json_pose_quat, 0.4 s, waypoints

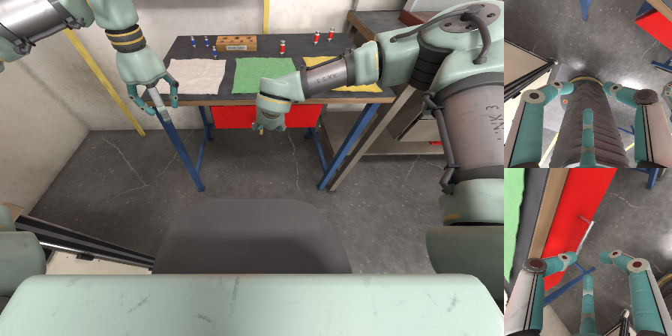R 589 -69 763, 57 -1 -82, -82 3 -57, 40, tips 0 -28 146, 24 14 147, -24 14 147. L 489 222 896, 0 0 -100, 85 -52 0, 51, tips 0 34 147, 29 -17 147, -29 -17 147. Base. Head 0 55. Camera 98 -16 1188, 57 1 -82, 0 -100 -1
{"right": {"position": [0.589, -0.069, 0.763], "rotation": [0.210, -0.662, 0.688, -0.210], "gripper": 0.040, "thumb": [0.000, -0.028, 0.146], "index": [0.024, 0.014, 0.147], "middle": [-0.024, 0.014, 0.147]}, "left": {"position": [0.489, 0.222, 0.896], "rotation": [0.001, -0.872, -0.490, -0.001], "gripper": 0.051, "thumb": [0.000, 0.034, 0.147], "index": [0.029, -0.017, 0.147], "middle": [-0.029, -0.017, 0.147]}, "base": [0.000, 0.000, 0.000], "head": [-0.002, 0.961]}

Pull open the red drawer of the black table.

{"right": {"position": [0.642, -0.068, 0.706], "rotation": [0.243, -0.666, 0.663, -0.241]}, "left": {"position": [0.487, 0.223, 0.897], "rotation": [0.001, -0.865, -0.501, -0.002], "gripper": 0.052, "thumb": [0.000, 0.034, 0.146]}}
